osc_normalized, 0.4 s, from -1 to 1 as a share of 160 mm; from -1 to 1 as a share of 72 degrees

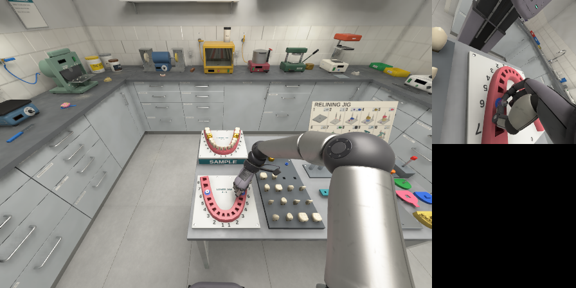R 447 -102 13, 0 0 -100, -69 72 0, 4, tips 14 27 90, 16 50 91, 6 37 59, -8 34 53. Base. Camera 134 0 568, 74 1 -67, 2 -100 0

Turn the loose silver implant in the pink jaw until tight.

[0.006, -0.012, -0.002, 0.001, 0.000, -0.676, 1.00, 0.003, 0.026, -0.015, 0.004, -0.023, -0.014, 0.000, 0.000, -0.017, 0.000, 0.000, -0.016, 0.000, 0.000, 0.000]
